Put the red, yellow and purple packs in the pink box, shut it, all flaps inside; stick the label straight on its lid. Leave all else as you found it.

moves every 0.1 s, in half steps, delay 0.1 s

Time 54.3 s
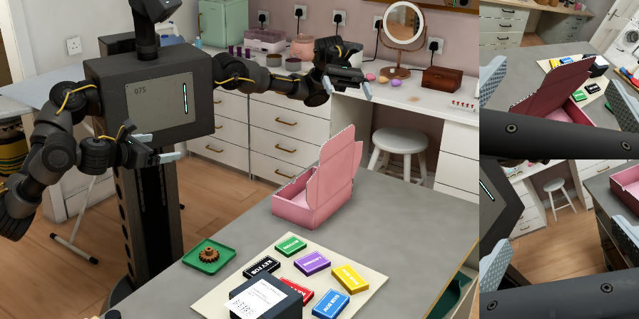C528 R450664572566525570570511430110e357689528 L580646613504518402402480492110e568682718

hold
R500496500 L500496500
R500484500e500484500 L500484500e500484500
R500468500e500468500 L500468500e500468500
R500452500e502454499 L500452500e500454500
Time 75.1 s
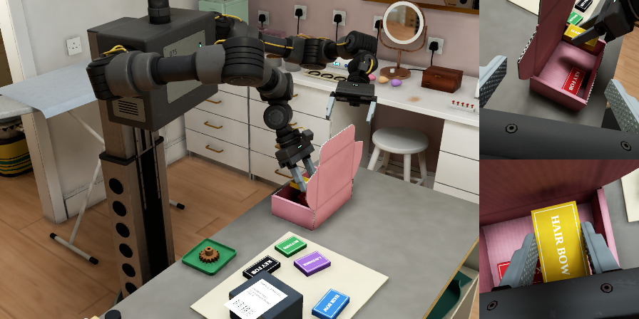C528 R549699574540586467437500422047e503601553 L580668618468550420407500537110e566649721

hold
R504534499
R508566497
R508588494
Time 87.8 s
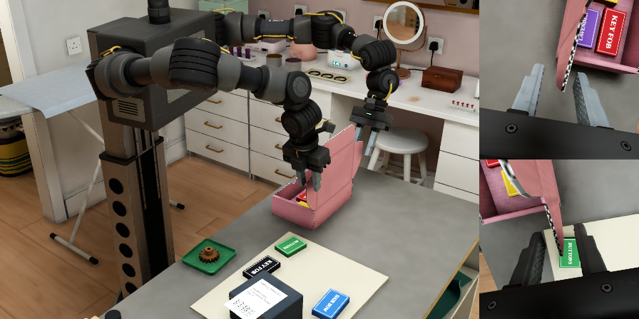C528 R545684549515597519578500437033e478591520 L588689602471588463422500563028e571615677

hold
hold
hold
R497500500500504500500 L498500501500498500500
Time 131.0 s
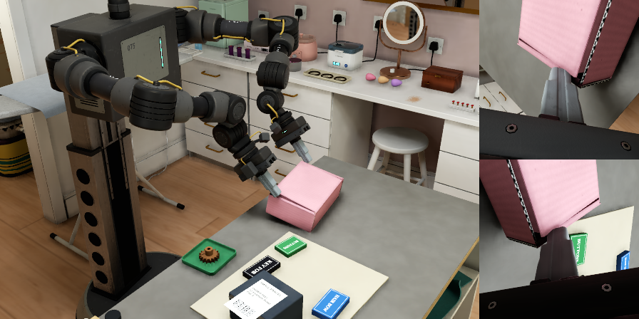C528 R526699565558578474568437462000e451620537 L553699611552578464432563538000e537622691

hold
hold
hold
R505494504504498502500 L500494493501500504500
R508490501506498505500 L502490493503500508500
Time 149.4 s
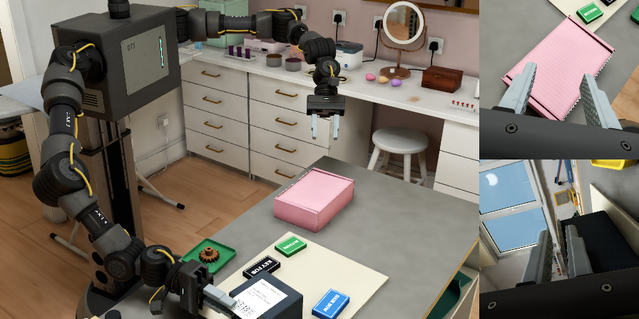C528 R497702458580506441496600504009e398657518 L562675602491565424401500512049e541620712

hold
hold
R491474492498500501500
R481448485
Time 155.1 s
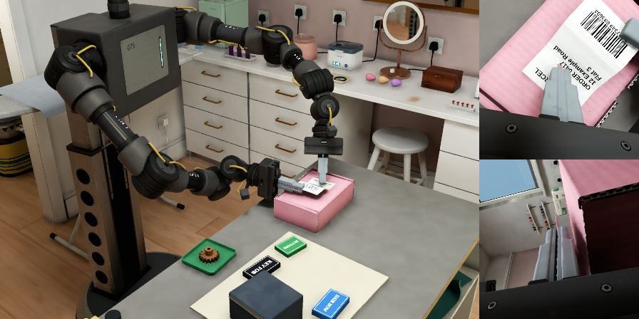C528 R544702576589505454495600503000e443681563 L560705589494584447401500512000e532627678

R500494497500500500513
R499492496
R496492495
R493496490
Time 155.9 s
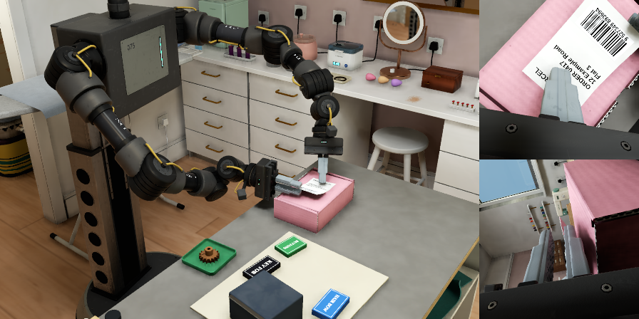C528 R542700573589505454495600503013e441680559 L560705590494584447401500512000e532627678

R451496515500470500500
R439496526500462500500
R439494526502462499500
R460498520502476499500
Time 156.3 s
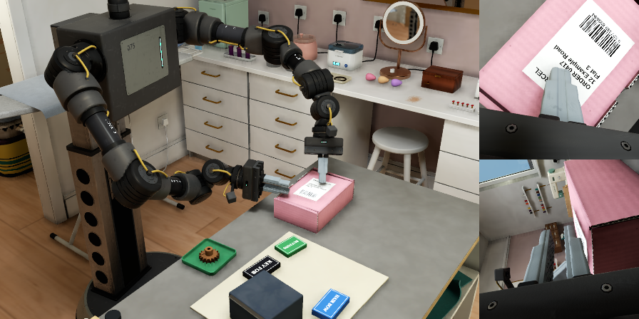C528 R533699574595506469495600502013e432679547 L560705590494584447401500512000e532627678

R484500509500488500500
R501502504
hold
hold
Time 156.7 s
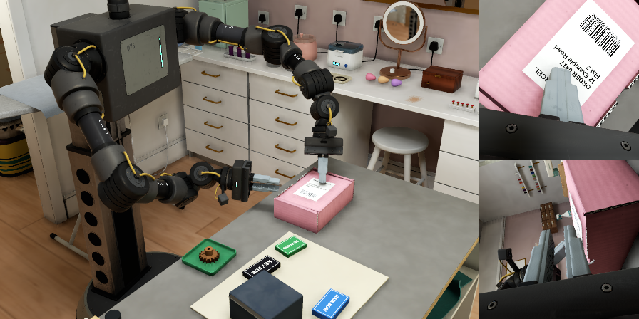C528 R527699577598506480494600501013e427677541 L560705590494584447401500512000e532627678

hold
hold
R503500500
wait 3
L498496497
L494488492503500500500
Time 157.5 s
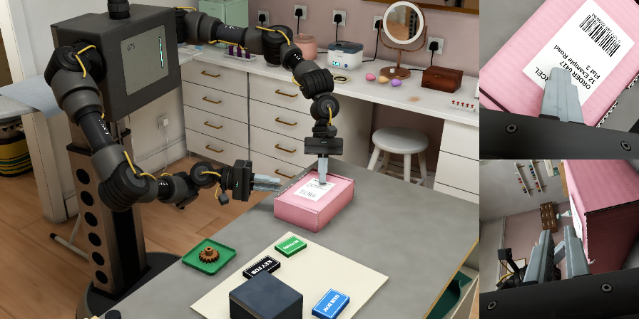C528 R528699577598506480495600501013e427677541 L560705590494584447401500512000e532627678

L482488476
L475494467501500502500
L477508473
L492518489
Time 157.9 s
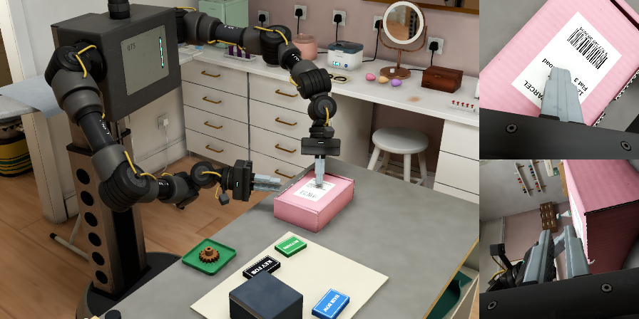C528 R528699577598506480495600501013e427677541 L556704585493585448401499512000e530626675

L500518500
L501508502
L497498500
R502502499 L491490492
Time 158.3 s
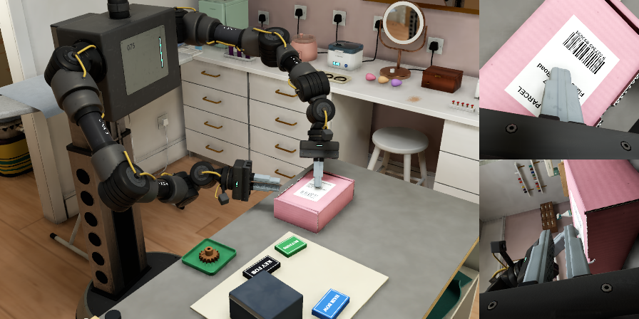C528 R528699577598506480495600501013e427677541 L555705584493585447401500512000e529627673

L482488476
L475492467
L478506474
L490518487
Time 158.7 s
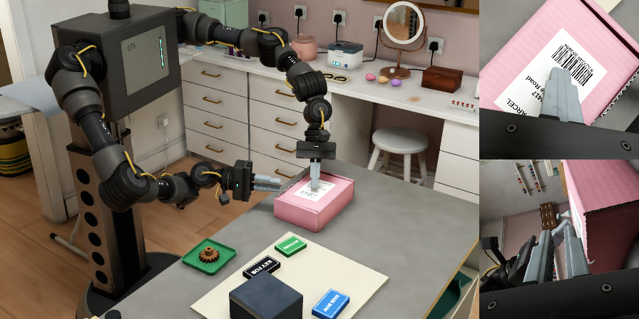C528 R528699577598506480495600501013e427677541 L552704579493585448401499512000e528626670

L500518500
L501508502
L497498500
L492490493
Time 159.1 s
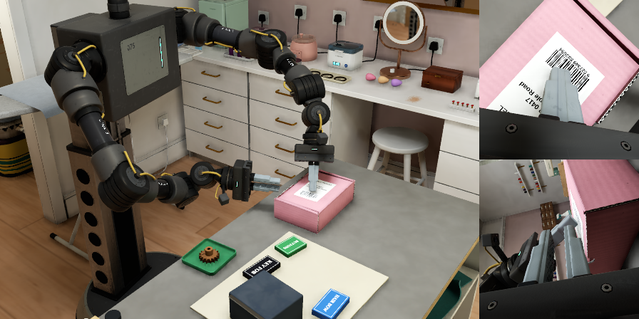C528 R528699577598506480495600501013e427677541 L551705578493585447401500512000e527628668

L482488476
L475492467
L479508473
L492518489
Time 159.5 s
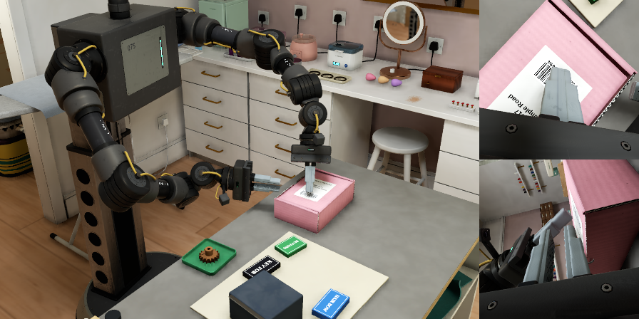C528 R528699577598506480494600501013e427677541 L548704574493585448401499512000e525627665

L500518500
hold
hold
hold
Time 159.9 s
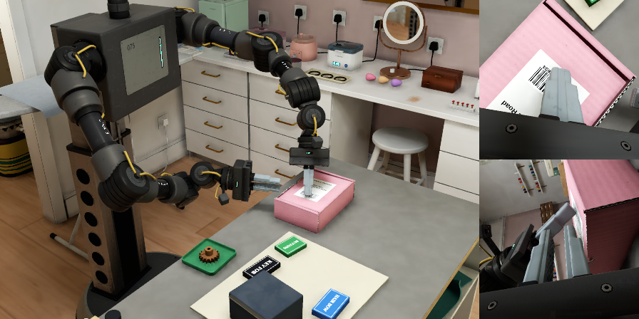C528 R528699577598506480495600501013e427677541 L547705573493585447401500512000e523628663

R490478470502508506515e494480479 L501484504
R476456443504514512531e484460457 L502456506503498500515
R467440424505518516500 L508430511
R463442425503518518540 L513424520500500500538
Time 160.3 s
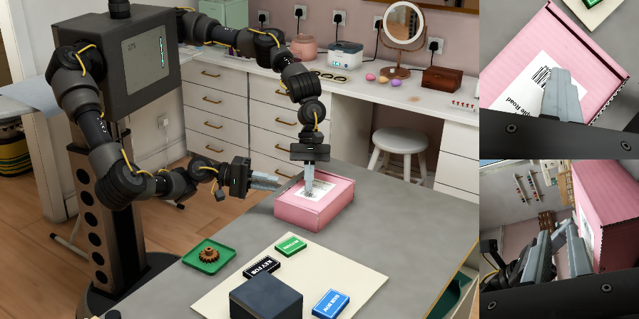C528 R525694570596511475489599504024e426673538 L548700574493585448401499511000e524626665

R463440425503518518528 L520422530
R469444430505516516500e475442451 L527420535500500500540
R482464456503510510500 L529422538500500500532
R493486480 L527426535
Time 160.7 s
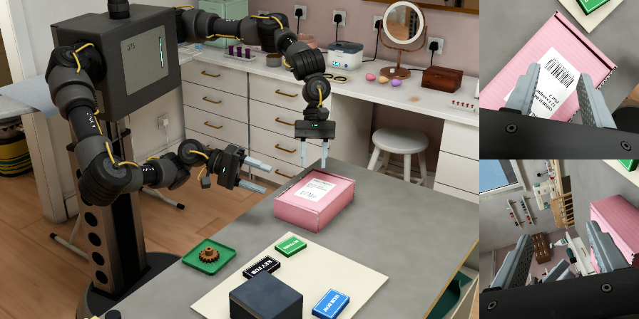C528 R518682555591523464479597508059e420663527 L552685579494585448401500511049e528615671

L517452522
hold
hold
hold
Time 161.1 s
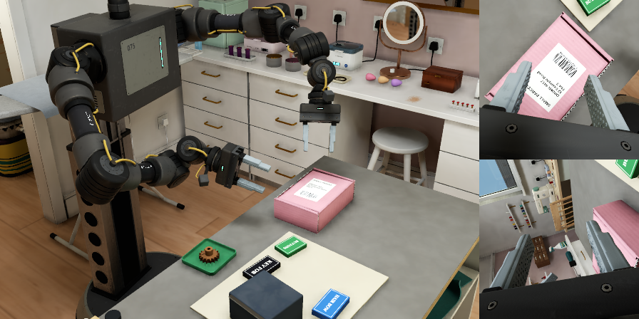C528 R518682555590523464478597509059e419661526 L555676583494585448401500511060e530609676

L500500500
hold
hold
R498498501 L498498501
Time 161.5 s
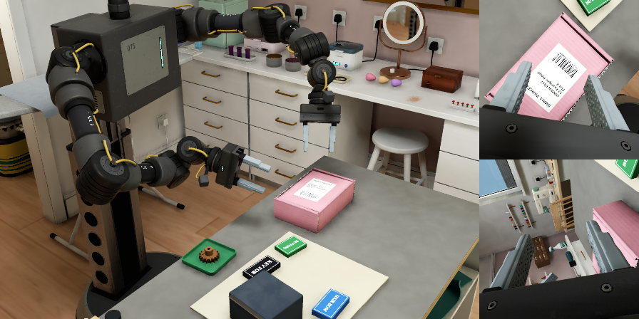C528 R518682555590523464478597509059e419661526 L555677583494585448401500511060e530609676

L498498501
hold
hold
hold
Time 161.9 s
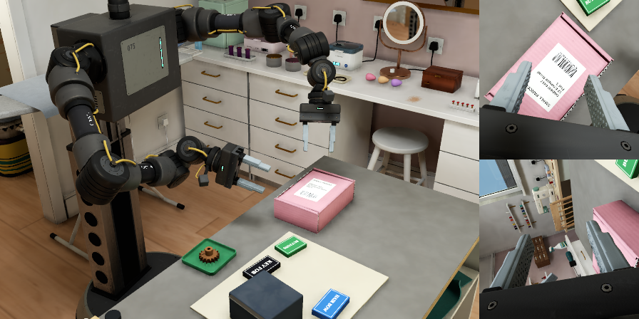C528 R518682555590523464478597509059e419661526 L555676583494585448401500511060e530609676

hold
hold
hold
hold
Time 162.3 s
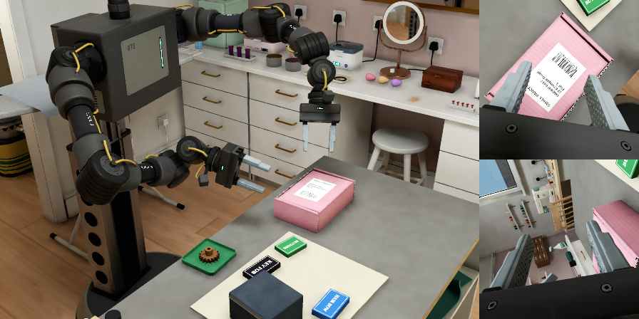C528 R518682555590523464478597509059e419661526 L555676583494585448401500511060e530609676

hold
hold
hold
hold
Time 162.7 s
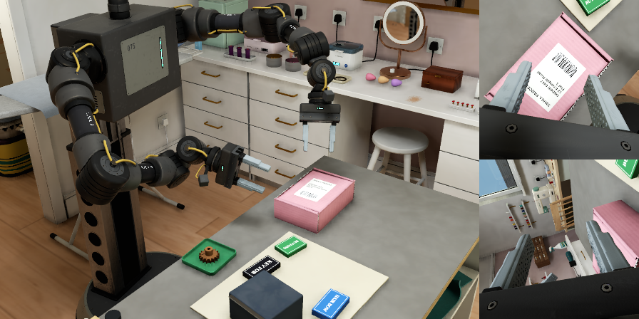C528 R518682555590523464478597509059e419661526 L555676583494585448401500511060e530609676

done
